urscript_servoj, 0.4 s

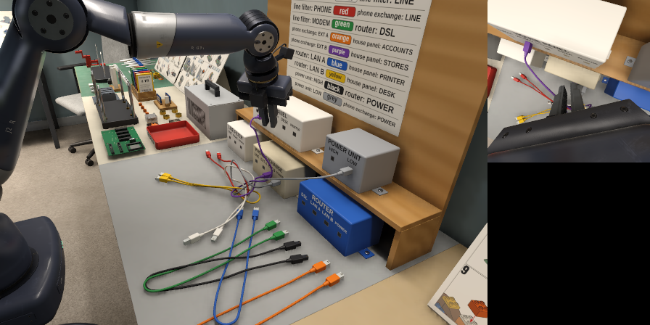R joints 5 42 50 16 72 -45, 683 5 193, 30 23 -92, 61 -80 0, 10. Torso joints 372. Base. Camera 299 -643 486, 39 79 -48, 90 -44 1
servoj([0.0851, 0.7321, 0.8647, 0.2761, 1.2575, -0.7829])
rq_move(231)
set_torso([0.372])
set_base([0.000, 0.000, 0.0000])

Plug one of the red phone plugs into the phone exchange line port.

servoj([-0.0581, 0.7324, 0.8747, 0.3104, 1.2946, -0.9272])
rq_move(238)
